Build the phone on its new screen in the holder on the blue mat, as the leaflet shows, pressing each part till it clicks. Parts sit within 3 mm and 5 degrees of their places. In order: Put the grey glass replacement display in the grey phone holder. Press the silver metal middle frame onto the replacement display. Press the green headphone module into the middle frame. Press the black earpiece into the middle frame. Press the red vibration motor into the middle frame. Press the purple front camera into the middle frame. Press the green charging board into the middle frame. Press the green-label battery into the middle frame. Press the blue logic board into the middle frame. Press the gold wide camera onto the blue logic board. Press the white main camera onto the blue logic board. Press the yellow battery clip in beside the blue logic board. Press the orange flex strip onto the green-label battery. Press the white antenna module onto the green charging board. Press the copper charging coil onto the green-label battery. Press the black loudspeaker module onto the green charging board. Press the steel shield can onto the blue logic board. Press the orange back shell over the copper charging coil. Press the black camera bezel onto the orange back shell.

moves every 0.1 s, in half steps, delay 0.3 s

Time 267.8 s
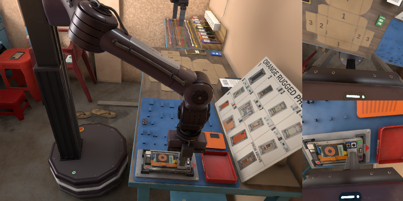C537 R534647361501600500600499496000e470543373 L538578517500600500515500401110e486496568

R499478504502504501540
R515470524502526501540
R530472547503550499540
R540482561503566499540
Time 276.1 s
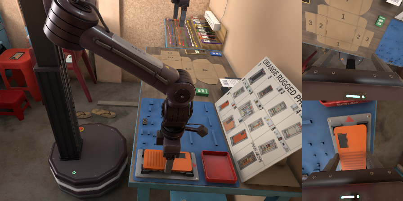C537 R523647364500600500496500400079e459539368 L539578516500600500515500401110e486496568

R497486501
R495474507500496500460
R487472531500476500460
R475474559498452499463
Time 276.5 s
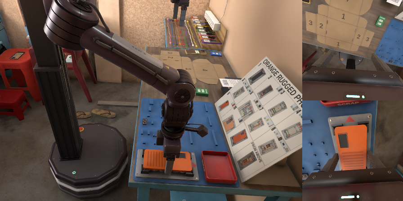C537 R523647364500600500497500400082e459539368 L538578516500600500515500401110e486496569

R464484587498434499500
R457494608500424500500
R455500613500418500500
R453500613500414500500
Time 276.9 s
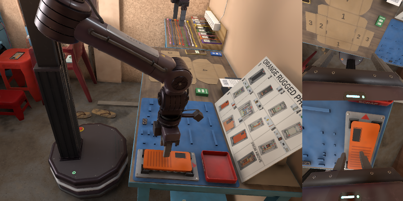C537 R519642373500600500522500402032e456534367 L538578516500600500515500401110e486496569

R456500612502412501500
R457502608502416501500
R464514589500424500500
R473526565500432500500
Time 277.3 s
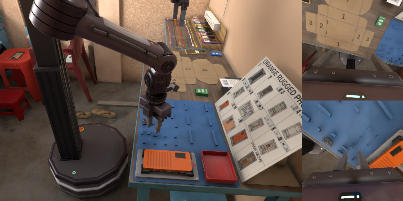C537 R510642398500600500576500435031e454533367 L538578517500600500515500401110e486496569

R485530535500450500500
R493528512500468500500
R497516501500484500500
hold
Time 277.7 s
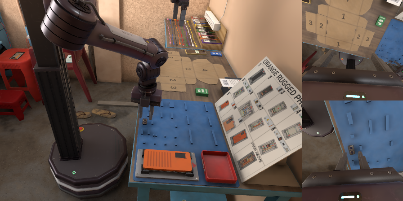C537 R503646415500600500599500486031e458539368 L538578517500600500515500401110e486496569

hold
hold
R498506499
R498514499500502500500
R498512499e509504503
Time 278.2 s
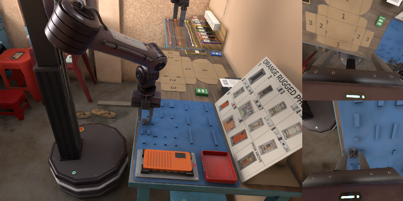C537 R503649415500600500600500497031e459541369 L538578516500600500515500401110e486496569

R497506501500500500486
R499500502
hold
hold
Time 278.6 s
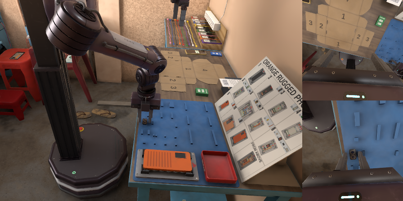C537 R503651415500600500600500496031e460542369 L538578516500600500515500401110e486496569

hold
R497498501500500500496
hold
R497488501
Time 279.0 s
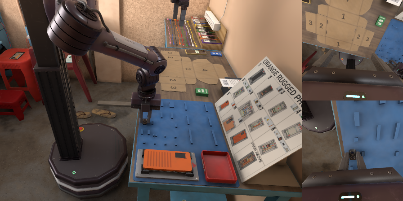C537 R503652415500600500600500496019e460542369 L538578516500600500515500401110e486496569

R501474498500504500500
R510458484500526500500
R524450464498550499500
R543464435500566500500
R560484409500574500500
